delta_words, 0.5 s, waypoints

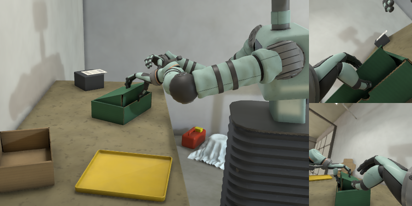R 9 384 1543, -10 42 -90, -72 -66 -23, 29, tips 13 19 104, 18 60 105, 4 60 105. L -68 437 1368, -46 86 23, 77 51 -37, 46, tips 13 -9 105, 17 -68 105, 3 -69 105. Base. Camera 537, 1 34 94, 100 -4 0

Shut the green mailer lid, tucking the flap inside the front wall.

R left 9 down 1 away 7 tipaway 11 ccw 5 tipleft 7 close 1t500500499i499500501m500500500 L right 15 up 4 near 10 tipnear 4 cw 1 tipright 8 open 2t500501500i500498500m500498500 B500500500
